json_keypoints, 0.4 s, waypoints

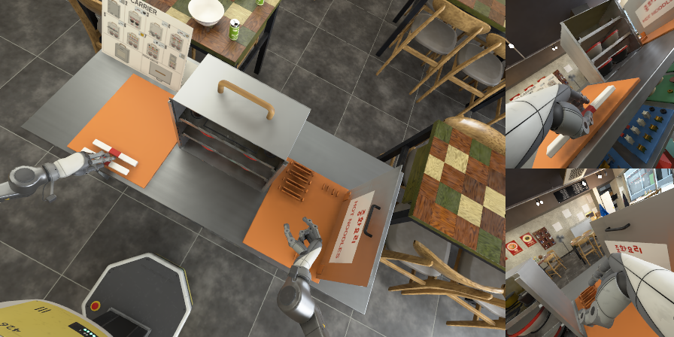R 605 -407 276, 63 62 -46, 70 -71 0, 31, tips 13 18 134, 16 84 136, 6 47 80, -11 44 71. L 492 345 30, 39 -18 -91, -82 38 -42, 24, tips 23 -69 120, 26 -119 132, 6 -100 137, -11 -43 71. Base. Camera 382 -204 1077, 37 1 -93, 44 -88 17
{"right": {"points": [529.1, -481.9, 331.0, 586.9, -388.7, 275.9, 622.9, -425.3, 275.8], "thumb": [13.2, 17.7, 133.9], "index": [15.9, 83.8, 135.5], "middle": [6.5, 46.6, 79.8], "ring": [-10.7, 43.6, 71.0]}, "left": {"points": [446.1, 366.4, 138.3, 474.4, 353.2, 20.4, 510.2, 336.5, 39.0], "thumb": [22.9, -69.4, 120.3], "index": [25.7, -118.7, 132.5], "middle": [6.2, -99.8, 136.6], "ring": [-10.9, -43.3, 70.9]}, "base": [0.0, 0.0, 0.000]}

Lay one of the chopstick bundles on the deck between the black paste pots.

{"right": {"points": [529.5, -482.3, 330.6, 587.2, -388.9, 275.6, 623.4, -425.7, 275.4], "thumb": [12.9, 17.8, 133.8], "index": [15.8, 83.6, 135.5], "middle": [6.2, 46.8, 79.4], "ring": [-10.7, 43.8, 70.6]}, "left": {"points": [489.5, 252.6, 221.5, 523.1, 236.3, 106.5, 547.1, 225.2, 118.8], "thumb": [23.8, -73.8, 117.1], "index": [25.7, -118.0, 133.0], "middle": [6.7, -93.0, 136.4], "ring": [-10.9, -44.0, 70.4]}, "base": [0.0, -0.1, 0.000]}
